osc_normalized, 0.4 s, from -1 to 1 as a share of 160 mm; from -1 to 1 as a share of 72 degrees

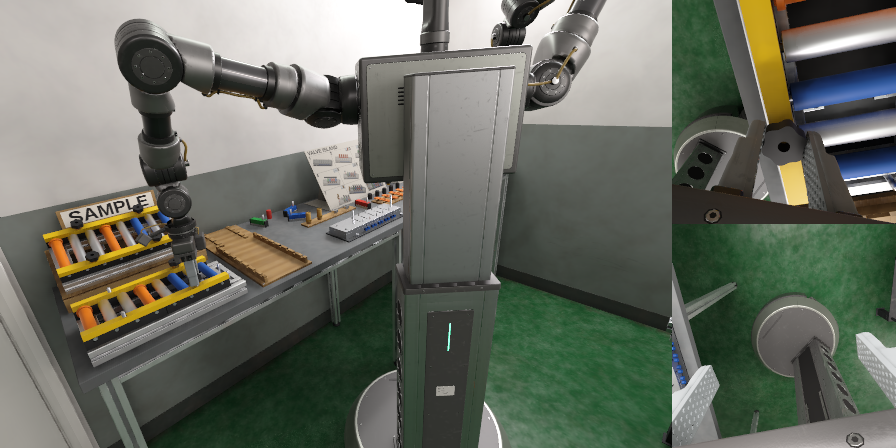R 317 -283 423, 0 0 -100, -62 -78 0, 110. L -65 620 102, 0 0 -100, 94 34 0, 31. Base. Camera -807 224 525, 93 3 -38, 1 -100 -7

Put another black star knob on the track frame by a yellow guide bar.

[0.000, 0.000, 0.000, 0.000, 0.000, 0.000, -1.00, 0.000, 0.000, 0.000, 0.001, 0.001, -0.687, 1.00, 0.000, 0.000, 0.000]
